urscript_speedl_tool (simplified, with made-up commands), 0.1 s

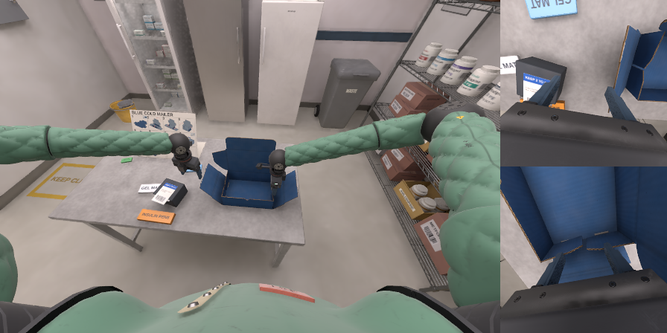R 124 724 490, 0 100 1, 9 -1 100, 73. L -293 656 517, -2 100 4, 96 3 -27, 85. Base. Head 0 49. Camera 815, 0 76 66, 100 0 0

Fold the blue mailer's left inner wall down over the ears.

right: speedl(in_tool([0.000, 0.000, 0.000, 0.00, 0.00, 0.00]), a=5)
right: rq_move(88)
left: speedl(in_tool([0.018, 0.113, 0.036, -0.09, -0.07, -0.53]), a=5)
left: rq_move(59)
set_base([0.000, 0.000, 0.00])
set_head([0.00, 0.00])
